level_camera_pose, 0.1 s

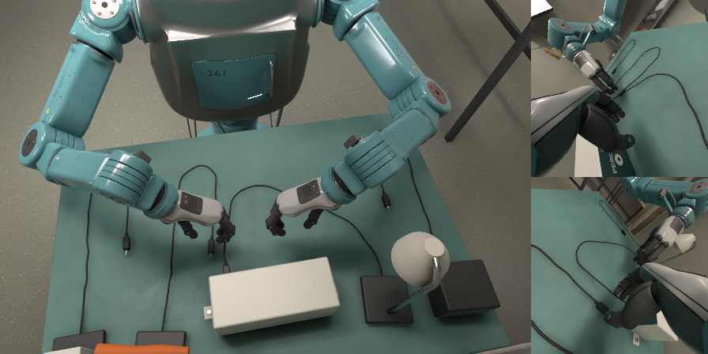R -102 680 269, 0 99 -14, 100 0 1, 36, tips 15 21 125, 21 72 126, 4 72 125. L 70 657 279, 1 99 -14, 99 1 12, 36, tips 15 -21 124, 21 -73 126, 5 -73 126. Base. Camera 1542, 2 86 51, 100 -2 0
R475670317500599486600500501036t500500500i500500500m500500500 L517664320501599486599501512036t500500500i500500500m500500500 B500500500

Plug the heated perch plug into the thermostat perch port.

R475672317500599486600500502035 L530665325501599487599501511036t501501500i499501500m500501500
